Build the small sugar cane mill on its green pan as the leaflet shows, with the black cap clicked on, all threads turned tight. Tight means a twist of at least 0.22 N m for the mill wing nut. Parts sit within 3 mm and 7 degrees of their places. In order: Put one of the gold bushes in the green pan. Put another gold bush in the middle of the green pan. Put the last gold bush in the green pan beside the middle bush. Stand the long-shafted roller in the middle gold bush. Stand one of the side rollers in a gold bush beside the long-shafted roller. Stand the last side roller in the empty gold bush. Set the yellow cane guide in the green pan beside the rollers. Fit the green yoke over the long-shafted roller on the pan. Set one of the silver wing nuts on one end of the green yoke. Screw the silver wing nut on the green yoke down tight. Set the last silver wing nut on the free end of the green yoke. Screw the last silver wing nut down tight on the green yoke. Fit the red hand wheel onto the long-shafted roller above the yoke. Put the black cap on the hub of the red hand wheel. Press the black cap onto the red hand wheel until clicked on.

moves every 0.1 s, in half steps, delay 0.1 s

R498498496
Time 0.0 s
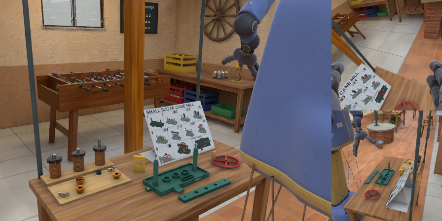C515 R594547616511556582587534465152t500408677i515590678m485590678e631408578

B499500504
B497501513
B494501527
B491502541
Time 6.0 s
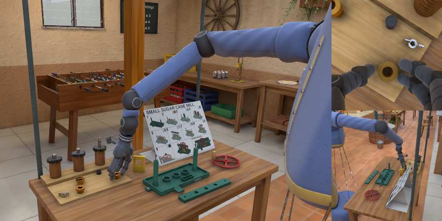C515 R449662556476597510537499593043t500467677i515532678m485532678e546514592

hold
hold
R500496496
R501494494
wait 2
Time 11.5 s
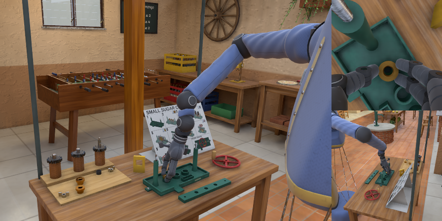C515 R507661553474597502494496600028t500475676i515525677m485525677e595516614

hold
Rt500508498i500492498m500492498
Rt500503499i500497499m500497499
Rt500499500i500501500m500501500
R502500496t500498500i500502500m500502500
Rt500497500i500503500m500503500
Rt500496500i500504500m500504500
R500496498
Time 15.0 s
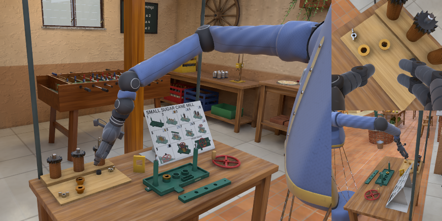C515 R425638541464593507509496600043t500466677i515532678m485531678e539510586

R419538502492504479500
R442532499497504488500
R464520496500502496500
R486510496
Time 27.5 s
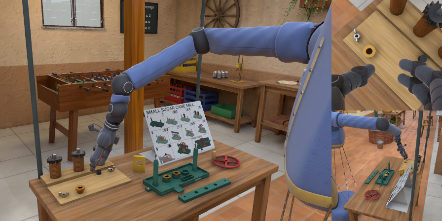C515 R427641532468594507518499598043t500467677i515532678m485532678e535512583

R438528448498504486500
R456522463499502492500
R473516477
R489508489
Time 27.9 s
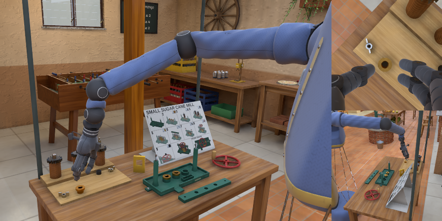C515 R416647524476597506520499598043t500467677i515532678m485532678e522516570

R499502494
hold
hold
R500512498
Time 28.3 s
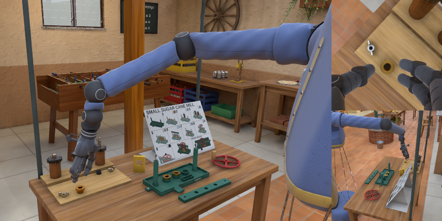C515 R416647524475597506520499598043t500467677i515532678m485532678e521516569

R502530498
R502552498
R502560498
R502554498
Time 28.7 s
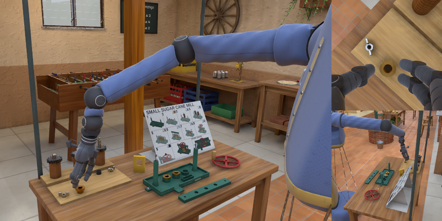C515 R416657524476597506520499598043t500467677i515532678m485532678e521522567

R502534498502500502500
R502516496
hold
hold
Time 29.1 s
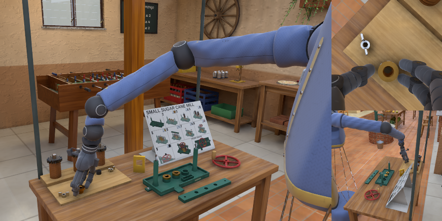C515 R417662523475597506520499598043t500467677i515532678m485532678e520526566

hold
Rt500504500i500496500m500495500
Rt500512500i500488500m500488500
Rt500501500i500499500m500499500
Rt500505499i500496499m500496499
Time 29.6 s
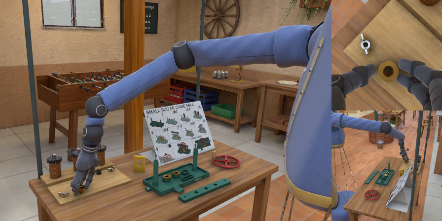C515 R417662524475597506520499598031t500473677i515526678m485526679e520526566

Rt500508496i500494497m500494497
Rt500515495i500488497m500488497
Rm500489497
hold
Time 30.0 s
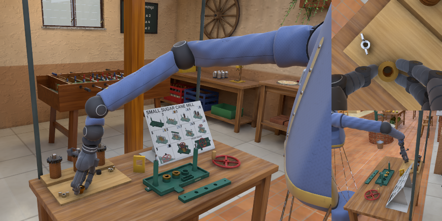C515 R417662524475597506520499598028t500474676i515525677m485525678e520526566

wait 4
R502496498
hold
hold
hold
R508484503
R517472508
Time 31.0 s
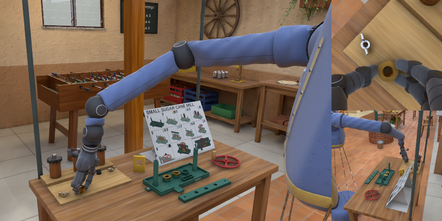C515 R417661524475597506520499598028t500474676i515524678m485525678e521525567

R536466518500504502500
R557468527501508506500
R578468540502520514500e564480570
R589466549504530521500e579486578
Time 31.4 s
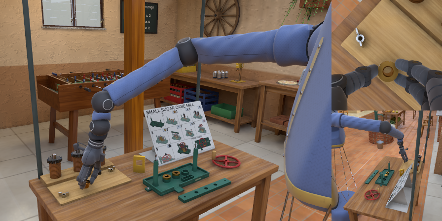C515 R425656529472596508524499597028t500474676i515524678m485525678e531520578

R594470554503536523500
R595476552503536523500
R595482550504536521500
R595484550502536518500
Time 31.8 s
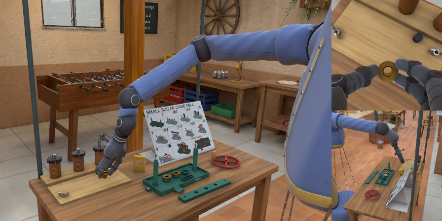C515 R445650540460589519547502588028t500474676i515524678m485525678e549520593

R597488548500536514500
R599490548501536510500e562504538
R601492544499538508500e555502531
R600494542496538503500
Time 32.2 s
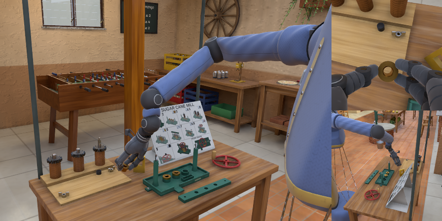C515 R465648551457585530568508573028t500474676i515524678m485525678e563521602

R602498540494536499500
R602498536492536497500
R605500535491536493500
R603502532489538489500e544494521
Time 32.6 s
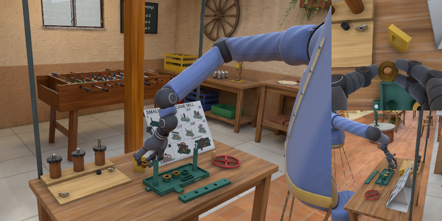C515 R489648560467587536586512549028t500474676i515524678m485525678e575521607

R603504530488538486500e544492517
R603504528486538484500e548494516
R606508527484536482500e556492519
R602514524484534480500
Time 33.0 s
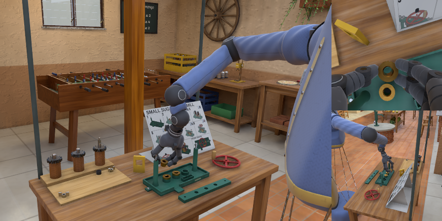C515 R508649566482592534596508527028t500475676i515525678m485525678e586519611

R588516521486530482500
R571518516488524484500
R549518512
R529514508
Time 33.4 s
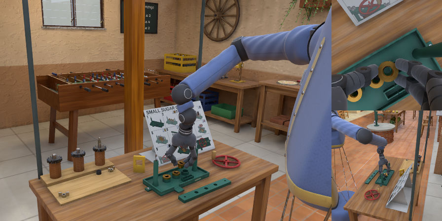C515 R526653570498596527600500507028t500475676i515525678m485525678e595520614

R516506504500502498500
hold
R500496496500500498500
hold
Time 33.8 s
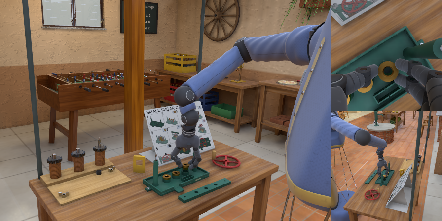C515 R529655571500596526600499506028t500474676i515524678m485525678e596521614

R500498498
R500502498500500498500
R500504498500500496500
R498506498500500496500
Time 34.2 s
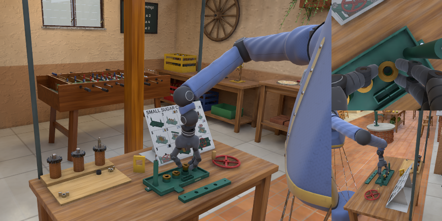C515 R528656571501596526600497507028t500474676i515524678m485525678e595521614

R500506498
R500506498500500498500
R502506498
R502508496
